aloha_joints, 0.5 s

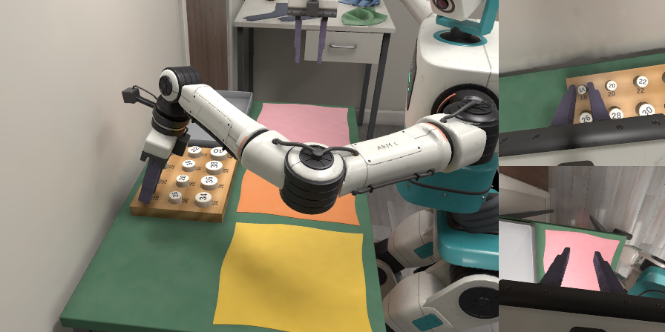R joints 123 53 -99 104 -63 98 -48, 414 -236 998, -1 9 -100, -98 -18 0, 50. L joints 88 46 -77 78 -107 86 40, 628 333 891, 34 6 -94, 17 -98 0, 25. Torso joints 255. Base. Camera 200 1015 1468, 25 -80 -55, -95 -30 0
[1.540, 0.805, -1.344, 1.354, -1.866, 1.502, 0.700, 0.19, 2.139, 0.925, -1.726, 1.812, -1.102, 1.719, -0.834, 0.39, 0.255, 0.000, 0.000, 0.000]

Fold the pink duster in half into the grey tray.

[1.570, 0.798, -1.334, 1.341, -1.855, 1.536, 0.689, 0.45, 2.139, 0.925, -1.726, 1.812, -1.102, 1.719, -0.834, 0.45, 0.255, 0.000, 0.000, 0.000]
